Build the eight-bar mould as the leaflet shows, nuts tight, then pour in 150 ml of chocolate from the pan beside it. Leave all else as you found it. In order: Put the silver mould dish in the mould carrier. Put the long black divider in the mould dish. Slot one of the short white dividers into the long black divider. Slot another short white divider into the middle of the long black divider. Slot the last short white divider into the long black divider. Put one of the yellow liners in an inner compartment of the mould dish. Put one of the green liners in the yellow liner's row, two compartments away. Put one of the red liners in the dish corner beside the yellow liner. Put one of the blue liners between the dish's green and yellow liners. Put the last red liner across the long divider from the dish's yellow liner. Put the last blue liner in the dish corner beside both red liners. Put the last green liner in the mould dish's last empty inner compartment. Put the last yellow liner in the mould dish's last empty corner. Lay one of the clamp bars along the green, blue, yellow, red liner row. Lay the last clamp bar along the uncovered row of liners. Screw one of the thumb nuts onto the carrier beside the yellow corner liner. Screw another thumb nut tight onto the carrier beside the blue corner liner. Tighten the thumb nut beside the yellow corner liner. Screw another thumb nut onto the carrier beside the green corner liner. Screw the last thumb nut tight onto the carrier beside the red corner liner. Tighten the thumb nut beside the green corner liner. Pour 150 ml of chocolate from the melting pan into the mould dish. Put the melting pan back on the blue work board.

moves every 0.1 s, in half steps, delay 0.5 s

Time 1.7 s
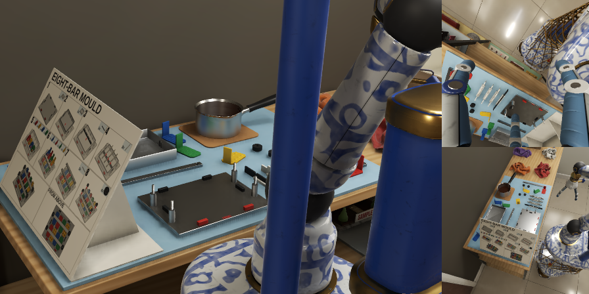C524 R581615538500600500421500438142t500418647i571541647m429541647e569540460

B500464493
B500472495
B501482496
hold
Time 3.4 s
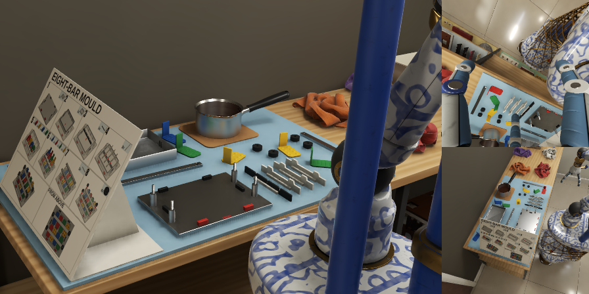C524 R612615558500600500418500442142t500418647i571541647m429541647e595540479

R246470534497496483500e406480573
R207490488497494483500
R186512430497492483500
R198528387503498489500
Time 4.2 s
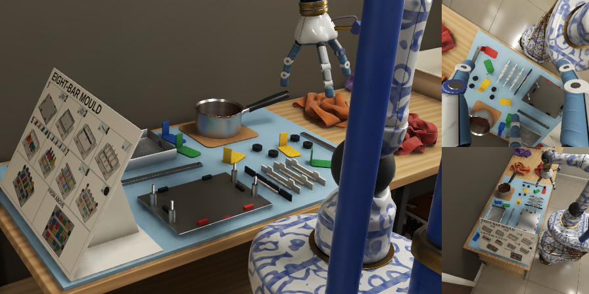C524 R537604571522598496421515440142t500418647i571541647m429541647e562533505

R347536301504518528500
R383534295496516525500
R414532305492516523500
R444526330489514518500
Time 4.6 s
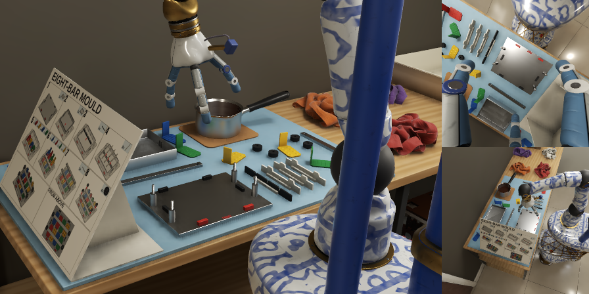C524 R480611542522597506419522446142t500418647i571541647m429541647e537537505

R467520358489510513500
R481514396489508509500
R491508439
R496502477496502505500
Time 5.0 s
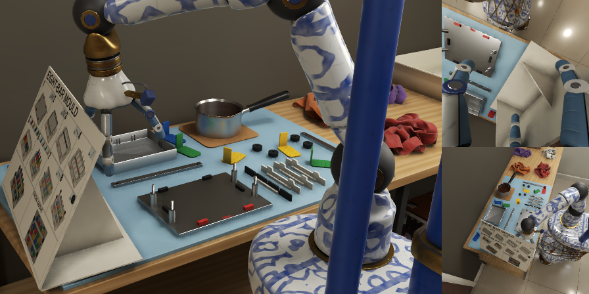C524 R449620499508599507410510458142t500418647i571541647m429541647e524543495

hold
R501498502498500501500
R498500501
R498498501
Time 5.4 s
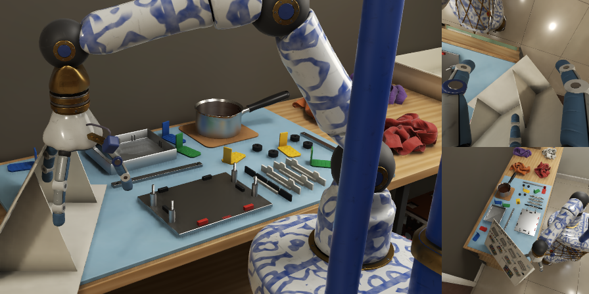C524 R442624472501600501406502465142t500418647i571541647m429541647e520546488

R500484500
R500466500
R501454502
R499452503
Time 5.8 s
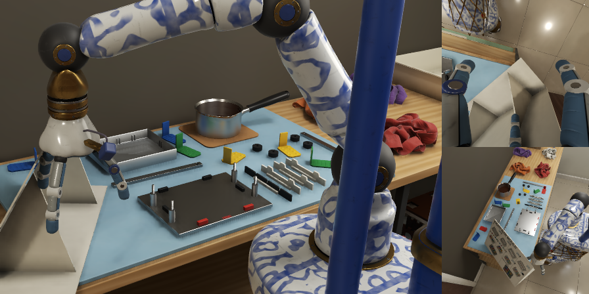C524 R442624470500600500406500466142t500418647i571541647m429541647e520546488

R501478502
R500508500501500497500
R500514500
R500506500500500500500
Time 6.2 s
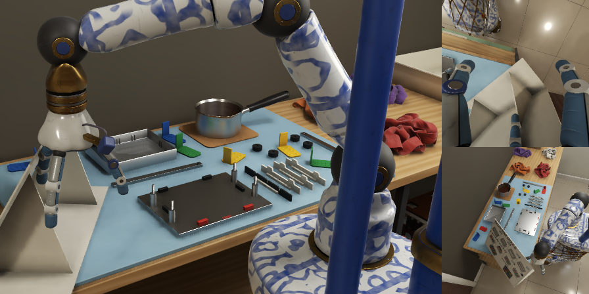C524 R442619470500600500406500465142t500418647i571541647m429541647e521545489

hold
hold
hold
R517494502500494500500
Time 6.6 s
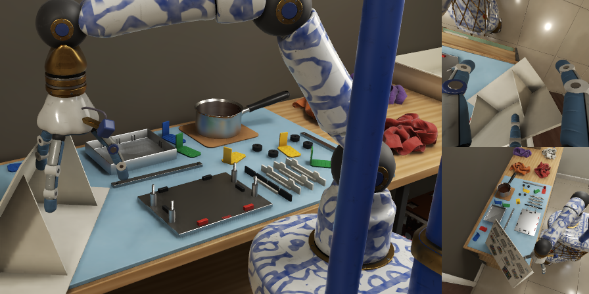C524 R442616470501600500406501465142t500418647i571541647m429541647e521545489

R534488504500488500500
R541484504500484500500
R540484505500482500500
R533476507502478499500
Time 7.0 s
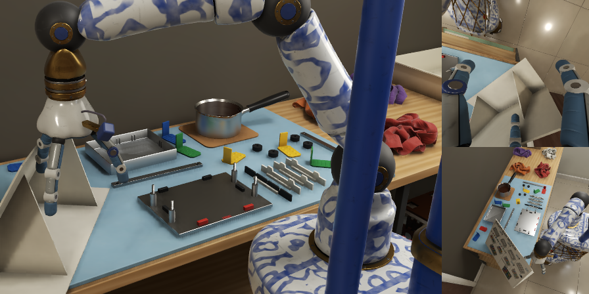C524 R442616470500600500406500465142t500418647i571541647m429541647e521545489

R525466509502474499500
R517458514499470498500
R511452515499466498500
R506452515502464499500
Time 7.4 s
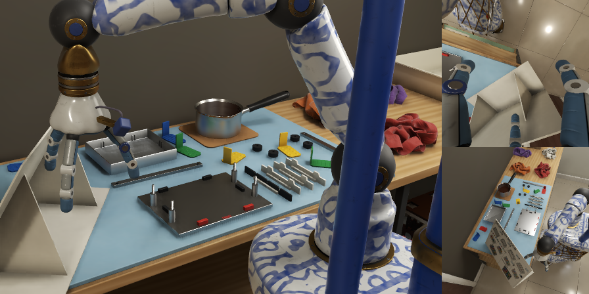C524 R449614471500600500410500457142t500418647i571541647m429541647e529541491

R502456515502466499500
R492468514499472498500
R481478511499476498500
R471488509502478499500
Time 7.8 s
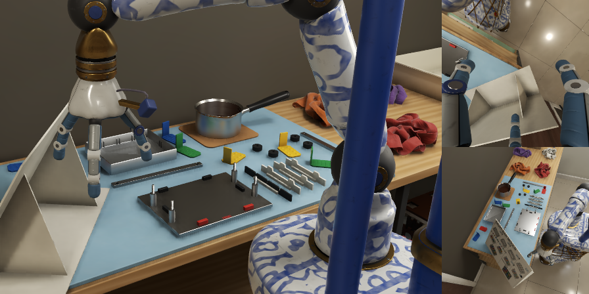C524 R454606473500600500421500439142t500418647i571541647m429541647e534539493

R468494509500480500500
R480498505
hold
R502500499501500502500
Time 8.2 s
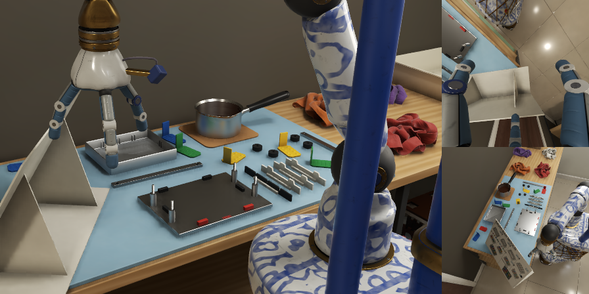C524 R453598476500600499438500422142t500418647i571541647m429541647e532539494

R500500500
hold
hold
hold
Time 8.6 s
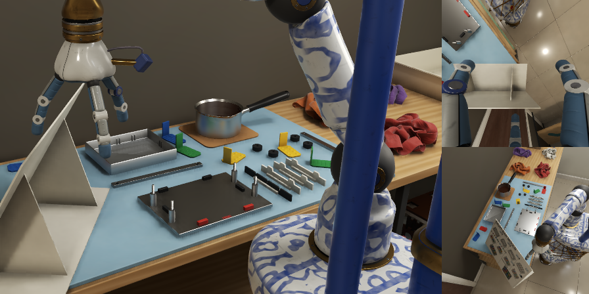C524 R448596478501600499447500415142t500418647i571541647m429541647e527541494

R478504501
R456510499
R449516499
R453518499
R469526499
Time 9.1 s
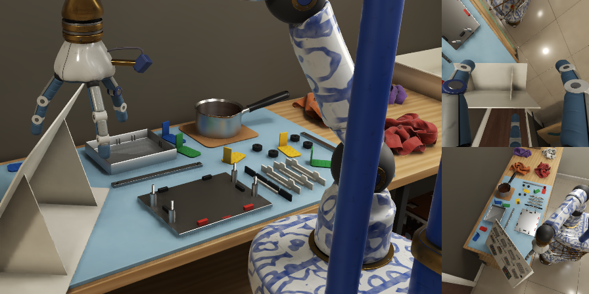C524 R448597478500600500447500415142t500418647i571541647m429541647e528541494

R484534500
R496538500
R498538501
R504528500
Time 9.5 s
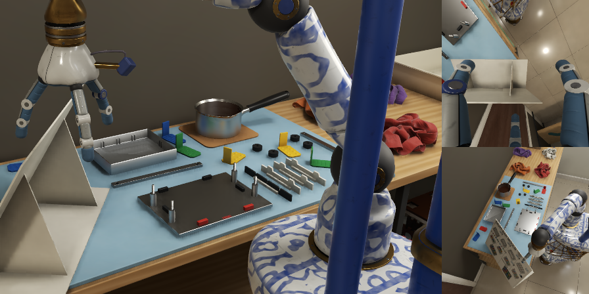C524 R439599477501600500447500415142t500418647i571541647m429541647e517547493

R510514501
R514504501
R516500500
R515500498
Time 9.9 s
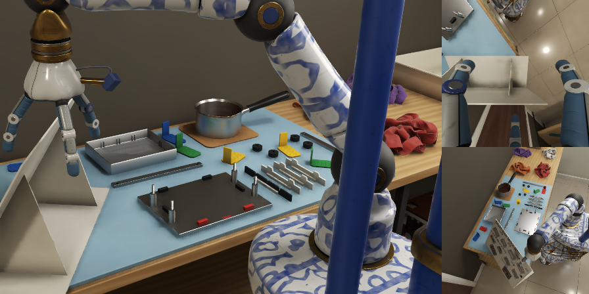C524 R436607477501600500447500415142t500418647i571541647m429541647e516548493

R516500500
R517498506502496499500
R519498514502492499500
R523500521499488498500
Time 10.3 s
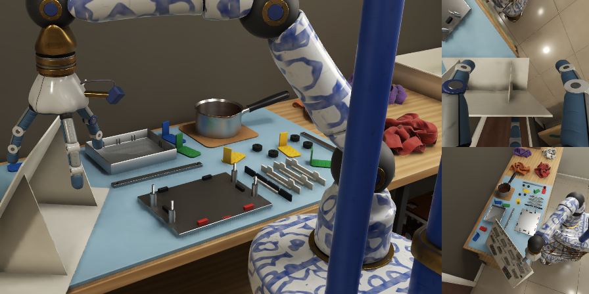C524 R438610477500600500447500415142t500418647i571541647m429541647e519546493

R528500526499486498500
R530498529500486500500
R532498533500484500500
R533498534500484500500m501499501
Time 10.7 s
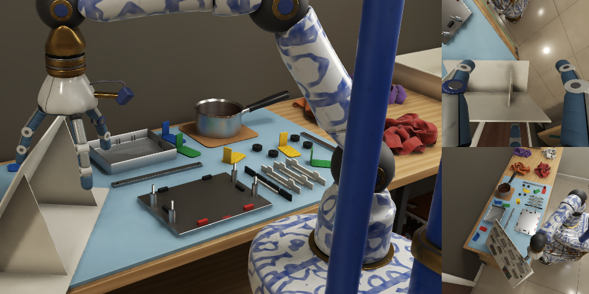C524 R442610478500600501449501414142t500418647i571541647m428541646e522544494

R531498535501484497500
R529498536501484497500m502498501
R528500537502484499500
R528500537500484500500
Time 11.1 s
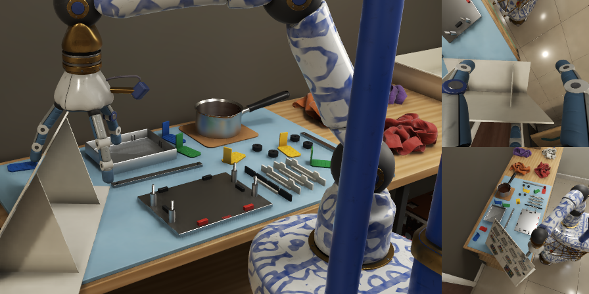C524 R448610484500600500459500409142t500418647i571541647m428542646e529540497

R526498538500484500500
R524498539502484499500
R524500539501484497500
R522500540501484497500
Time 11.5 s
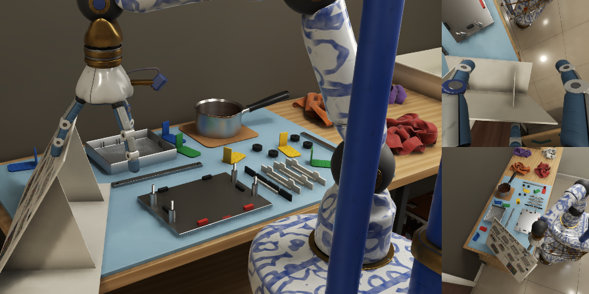C524 R454610492500600500470500404142t500418647i571541647m428542647e536537499

R521500541502484499500
R519498542500484500500m502498501
R517498543500484500500
R516500541502484499500
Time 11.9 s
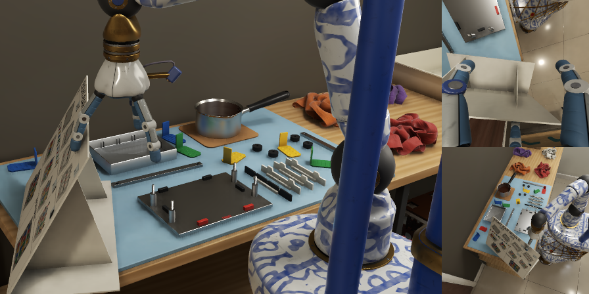C524 R460609500500600500483500402142t500418647i571541647m429541647e542536501

R515500540502486499500
R512498534502488499500
R509498529500490500500
R507500521499492498500
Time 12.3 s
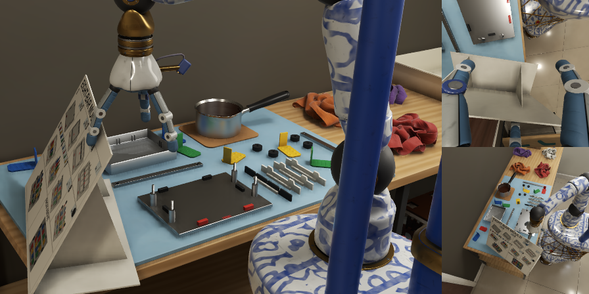C524 R464609509500600499495499400142t500418647i571541647m429541646e545535502

R504500516
R500500509502498499500
hold
hold
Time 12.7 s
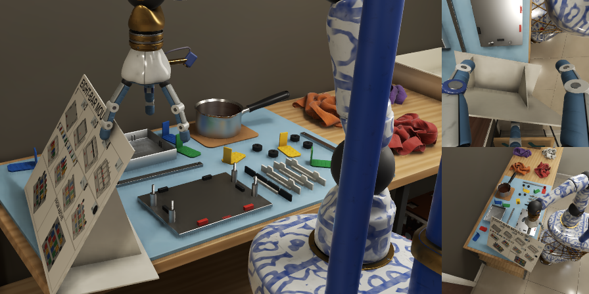C524 R467609517500600500506500400142t500418647i571541647m429541647e547534503

hold
hold
R496486497
R491470496500502500500m502499501
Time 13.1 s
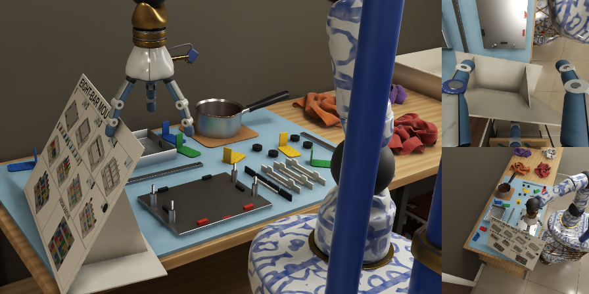C524 R468609520501600500509500400142t500418647i571541647m429541647e547534503

R493458504500504500500m500501500
R504456516498508501500
R524470535496518505500m499501499
R542488550495528507500
R548504558494532510500
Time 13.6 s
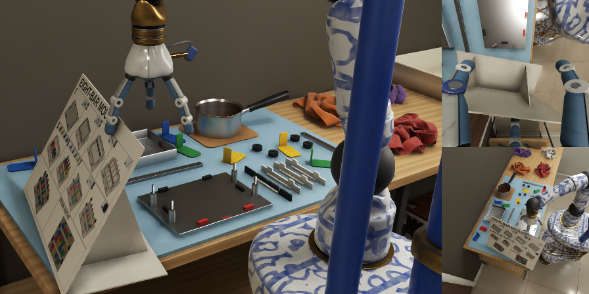C524 R467606519500600500509500400142t500418647i571541647m430540647e546535503

R545518560492532511500m499500500
R522536556491528509500
R497554552493522508500
R479568548495518507500
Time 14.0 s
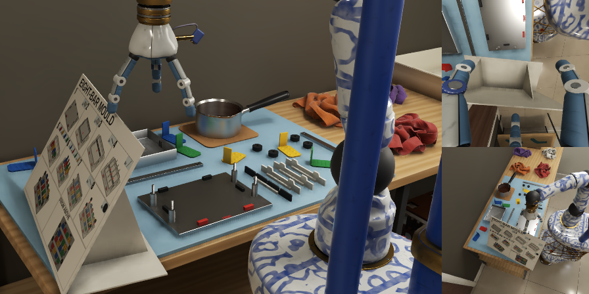C524 R471600526497600498496498400142t500418647i571541647m430541647e551534503

R474574547493516508500
R468578545494516510500
R465578540494516510500
R465570531495512507500
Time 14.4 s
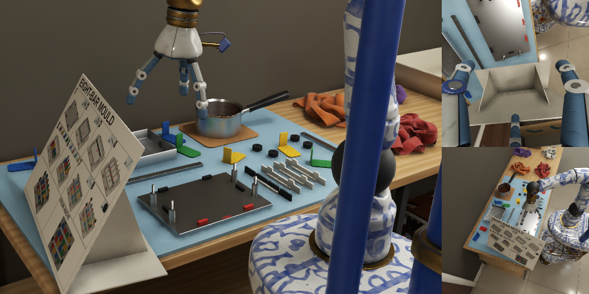C524 R476607538488599493475491404142t500418647i571541647m429541647e554533504

R463560521497510506500
R460550506498506505500
R459542496500504504500
R457540489499502503500
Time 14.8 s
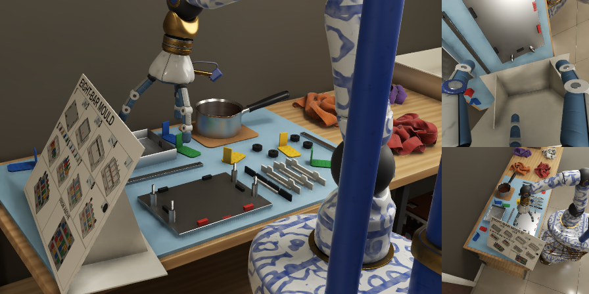C524 R469624548481598490464484408142t500418647i571541647m429541647e545536511

R457540489499502503500
R458540491497502504500e460518506
R463536491497502504500
R476522493
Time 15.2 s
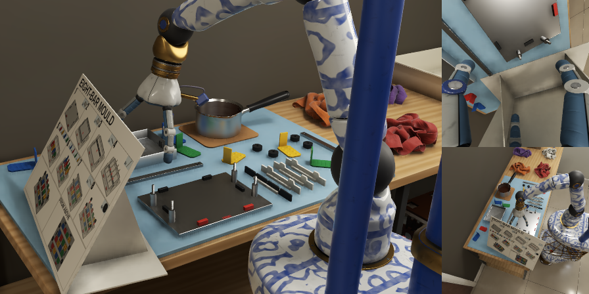C524 R461636550478597489460481411142t500418647i571541647m429541647e536539516

hold
hold
hold
hold
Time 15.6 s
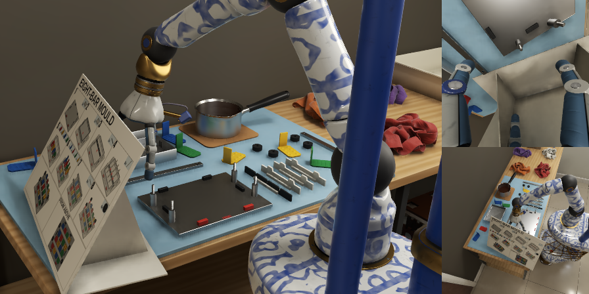C524 R452644548476596488459478412142t500418647i571541647m429541647e527544518

R495500512
R489500522
R486500524
R484498520
R483498519500498500500
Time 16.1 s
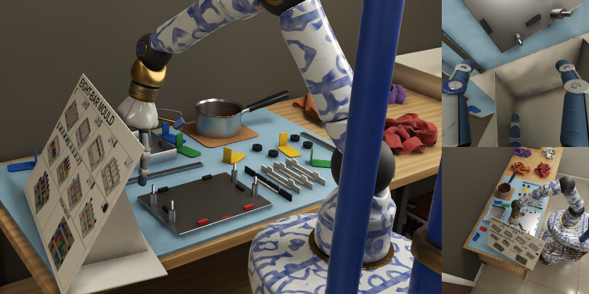C524 R451645548476596488458478412142t500418647i571541647m429541647e526544518

R482500517501496502500
R483500514501496502500
R483500514500496500500
R483500514500496500500
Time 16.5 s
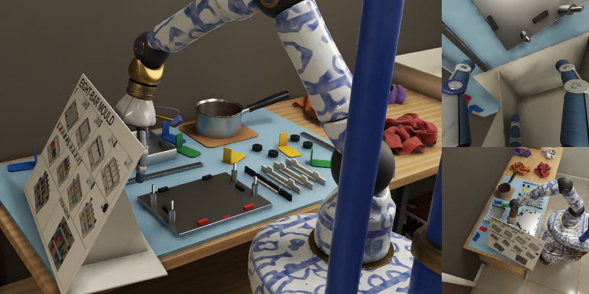C524 R449645552476596488458478412142t500418647i571541647m429541647e524546521

R481500515500496500500
R483500514500496500500
R483500514500496500500
R483500514501496502500m499500499
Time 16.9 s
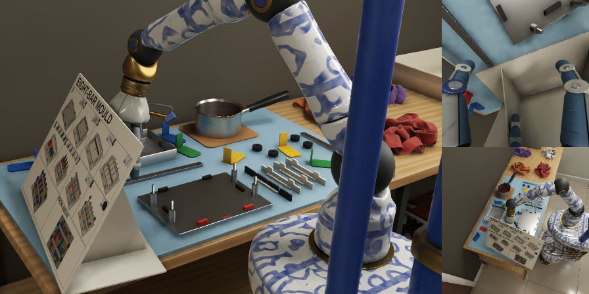C524 R445645556476596487461478410142t500418647i571541647m430541647e521549524

R480500513501496502500
R482500512m498500499
R483498514500498500500
R485498513500498500500
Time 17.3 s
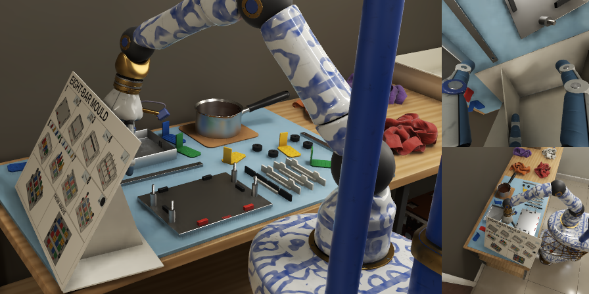C524 R441645559477596486464478409142t500418647i571541647m430541647e517553526

R487500510
R490500506
R490500506
R493500504
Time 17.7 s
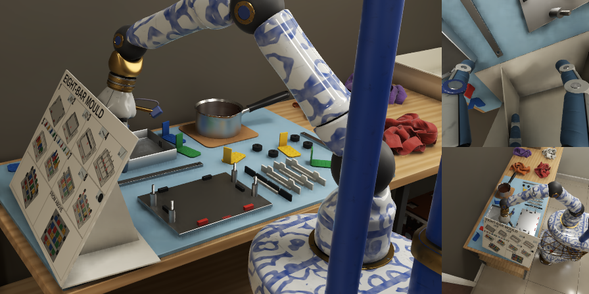C524 R437645562477596486467478408142t500418647i571541647m430541646e514556529

hold
hold
Rm499500500
hold
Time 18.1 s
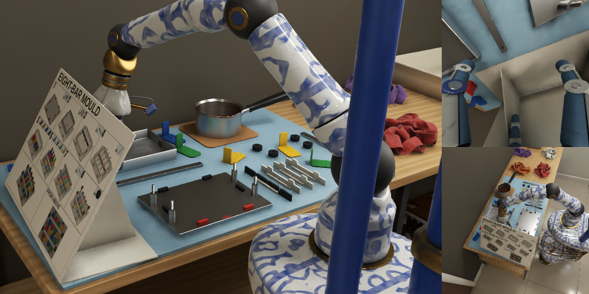C524 R434645564477596485467478408142t500418647i571541647m429541646e512558530

hold
R521490497
R546478492m499500500
R573462487m500500501
R589450482m501500500
R592438476498510497500
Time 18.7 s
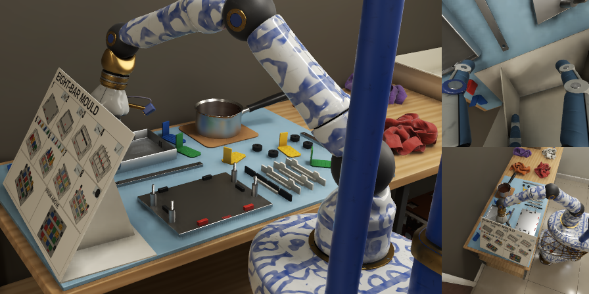C524 R433645564477596486467478408142t500418647i571541647m429541646e512558530

R586430470495522491500
R578420463495534487500
R567408456494544485500
R550400447494550485500
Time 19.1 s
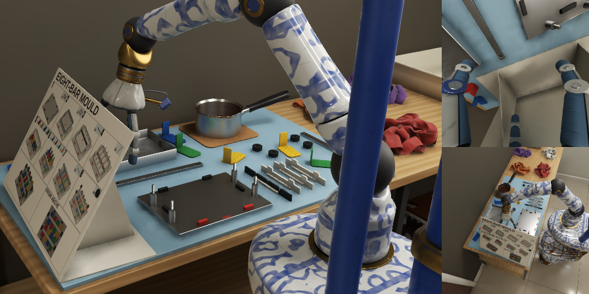C524 R448638561476596486467478408142t500418647i571541647m428541647e524548525

R531398441494550485500
R508400436494550485500
R489404431494550485500
R465410426495550487500
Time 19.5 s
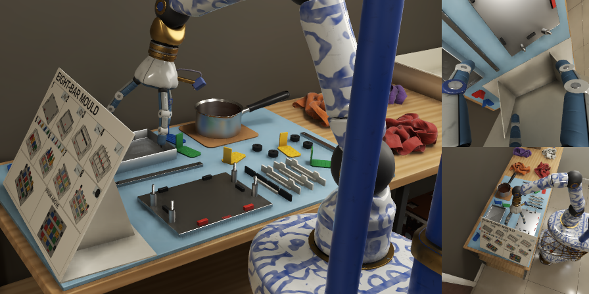C524 R465621554479597489444479420142t500418647i571541647m429541646e541537514

R444422424496550489500
R426442425496550489500
R412462425497552490500
R401486429500552491500e395542488
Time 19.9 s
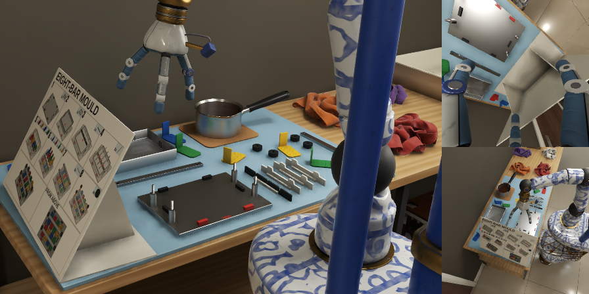C524 R468599540485599492417483447142t500418647i571541647m429541646e549534506

R397508434500550491500e383556483
R395532440501550493500
R400552448502552495500
R411574456502552495500
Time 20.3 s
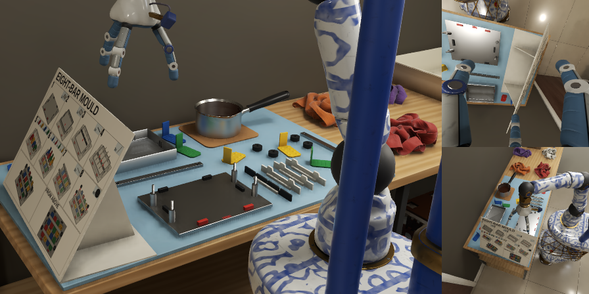C524 R453585524491599495402491483142t500418647i571541647m429541646e536538506

R426588466502548495500
R446590477503534496500
R466584485502518499500
R482566492501508502500
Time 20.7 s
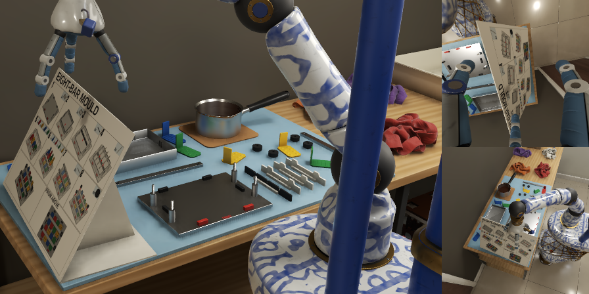C524 R431591511497600498402498522142t500418647i571541647m429541646e510552503

R492548498
R497526499
hold
R500500500
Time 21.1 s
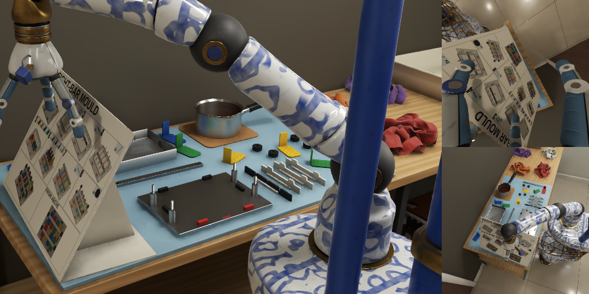C524 R419610506501600500411501546142t500418647i571541647m429541646e498565500

hold
hold
Rt500498499i502501499m498501499
Rt500491495i508505495m492504496
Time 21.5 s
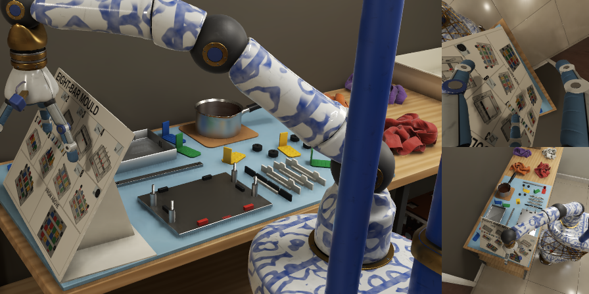C524 R418617506500600500412500547142t500418647i571541647m429541646e499564499

Rt500482488i517510489m483509489
Rt500476483i521512485m479512485
Rt500480485i518510486m482511486
Rt500490491
hold
Rt500500499
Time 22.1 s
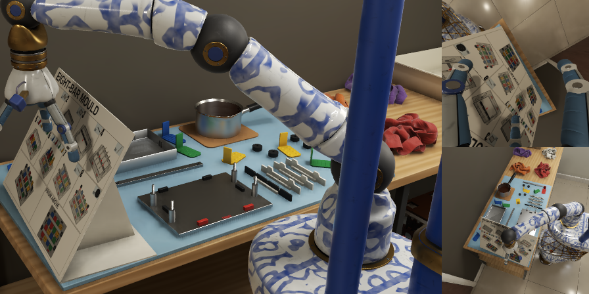C524 R418617506500600500412500547142t500409642i578545643m422545643e499564499

Rm500500499
R502486499t500505504i495497503m506497503
R504464500t500511509i489494507m511494507
R510444501500494500500t500512510i489494507m510494507
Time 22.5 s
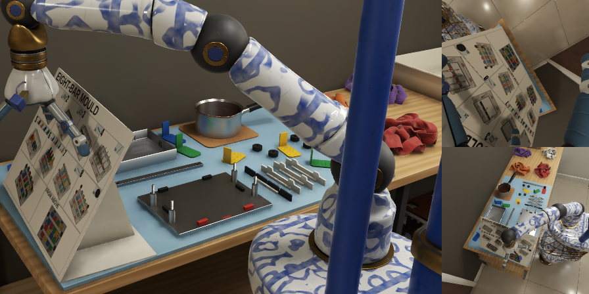C524 R418617506500600500412500547142t500391627i595555629m405555629e499564499

R520432503499484498500t500512509i489494508m511493508
R538424506499466498500t500511508i490494508m509494507
R560420512499444498500t500511507i491495507m510494508
R580426520502428499500t500510506i491495507m509495507
R593440526502422499500t500509504i491495505m509495505
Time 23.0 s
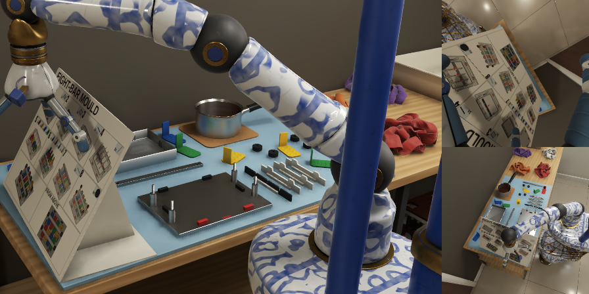C524 R419612506500600500412500547142t500398633i588551634m412551634e499564500

R604456534501420497500t500507503i490494504m511494504
R608472541501420497500t500506502i490494502m510494502
R606488546501420497500t500505501i490494501m510494501
R605500549500420496500t500505500i495497500m504498500
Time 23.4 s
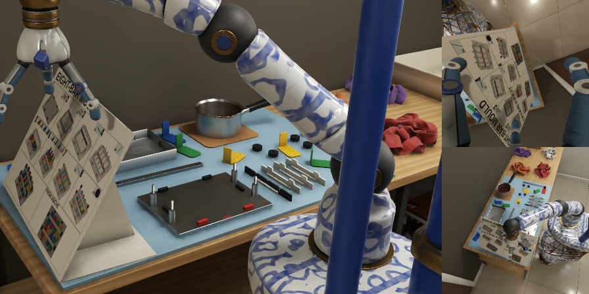C524 R428595508500600500401500516142t500412643i577545642m423545642e509553501

R602512555500420496500t500506500i497498500m503498500
R599524559501420497500t500505500
R593536560501420497500t500506502i488493502m512493502
R586548560501422497500t500499500i499500500m501500500
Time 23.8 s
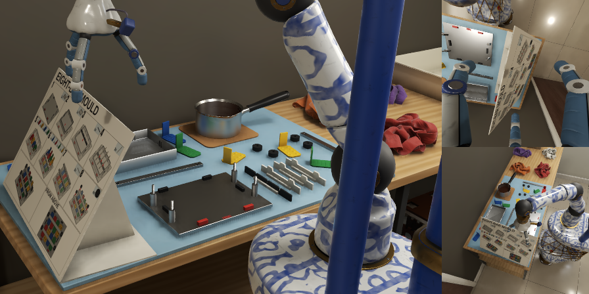C524 R451587515499600500410499456137t500421647i565538647m435538647e533539504

R576562558501422497500t500503499i500500499m500500499
R568576556501420497500
R556586551501420497500t500510501i487492501m513492501
R545594544502420499500t500501500i501500500m499500500
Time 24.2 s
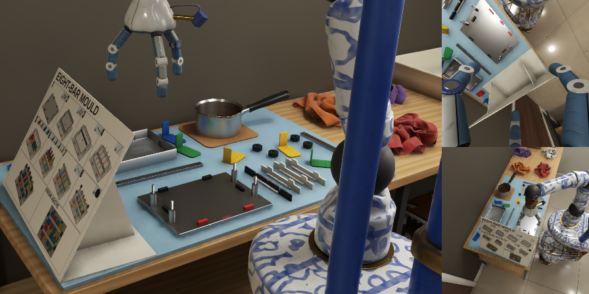C524 R473590527499600500452500412126t500428647i561535647m439535647e553533503

R535596533502430499500i502501500
R524590523502446499500m493504499
R514588517502466499500i503502499m497502499
R509586511501484502500
